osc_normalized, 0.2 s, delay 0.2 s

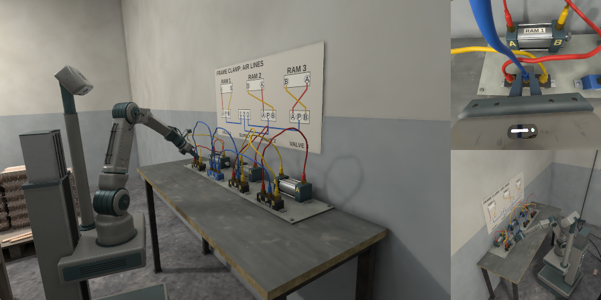R 500 432 92, 67 23 -71, 32 -95 -1, 14. Base. Camera 227 -1091 429, 29 94 -20, 95 -30 -4

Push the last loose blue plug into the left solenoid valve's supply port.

[0.000, -0.001, -0.045, 0.000, 0.000, 0.000, 1.00, 0.000, 0.000, 0.000]
